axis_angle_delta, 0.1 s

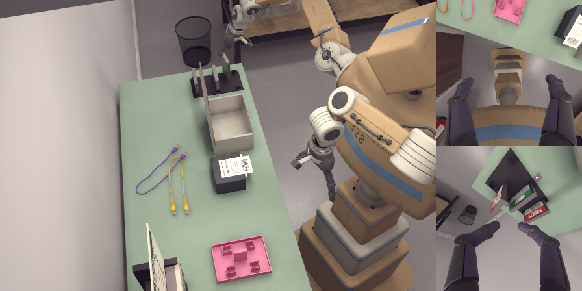R 138 -781 181, 16 -39 -91, 93 38 0, 31, tips 0 -25 145, 0 23 145. L 283 -22 324, 0 0 -100, 0 -100 0, 126, tips 0 75 146, 0 -74 147. Base. Camera 787 438 1354, -26 -55 -80, -86 50 -7

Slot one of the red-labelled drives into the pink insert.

right position: -1.0 -2.9 -1.0; rotation: 0.06 0.03 -1.00 15.5; gripper: 3.8; thumb: 0.0 -0.3 0.1; index: 0.0 0.4 0.1
left position: 0.0 0.0 0.0; rotation: 0.77 0.64 -0.04 0.1
